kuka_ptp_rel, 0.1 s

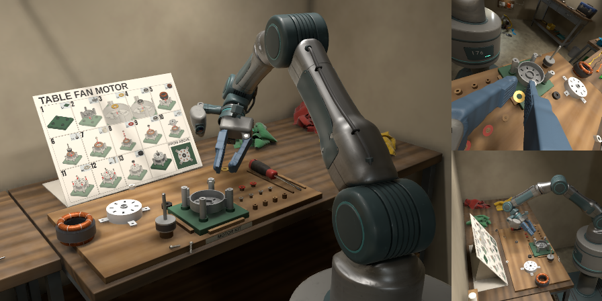R joints 14 47 77 28 104 22, 533 -13 107, -54 61 -57, 70 70 9, 19. Torso joints 52. Base. Camera -441 611 579, 78 -51 -35, -56 -83 -2

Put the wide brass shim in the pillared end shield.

PTP_REL {A1 -2.22, A2 -1.22, A3 1.65, A4 -0.87, A5 -0.05, A6 -1.00}
GRIP(16.3)
